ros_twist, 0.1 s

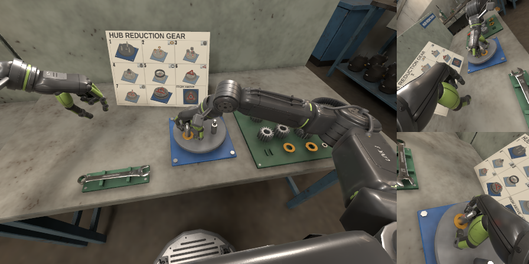R 458 -32 42, -9 10 -99, 70 71 1, 27, tips 16 17 107, 16 75 108, 6 44 65, -9 41 58, -21 41 52. L 482 225 172, 6 -16 -98, -35 92 -17, 17, tips 15 -24 124, 15 -69 125, 6 -44 75, -10 -40 66, -22 -39 60. Base. Head -9 50. Camera 99 -12 487, 63 -10 -77, -16 -99 0

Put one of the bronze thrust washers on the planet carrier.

right_twist: {linear: {x: 0.002, y: 0.000, z: 0.178}, angular: {x: 0.00, y: 0.00, z: 0.00}}
right_gripper: {position: 0.029}
right_thumb: {thumb_x: 0.000, thumb_y: 0.000, thumb_z: 0.000}
right_index: {index_x: 0.000, index_y: 0.000, index_z: 0.000}
right_middle: {middle_x: 0.000, middle_y: 0.003, middle_z: 0.022}
right_ring: {ring_x: 0.000, ring_y: 0.000, ring_z: 0.000}
right_little: {little_x: 0.000, little_y: 0.000, little_z: 0.000}
left_twist: {linear: {x: 0.000, y: 0.000, z: 0.000}, angular: {x: 0.00, y: 0.00, z: 0.00}}
left_gripper: {position: 0.017}
left_thumb: {thumb_x: 0.000, thumb_y: 0.000, thumb_z: 0.000}
left_index: {index_x: 0.000, index_y: 0.000, index_z: 0.000}
left_middle: {middle_x: 0.000, middle_y: 0.000, middle_z: 0.000}
left_ring: {ring_x: 0.000, ring_y: 0.000, ring_z: 0.000}
left_little: {little_x: 0.000, little_y: 0.000, little_z: 0.000}
cmd_vel: {linear: {x: 0.000, y: 0.000}, angular: {z: 0.00}}
head: {pan: 0.00, tilt: 0.00}
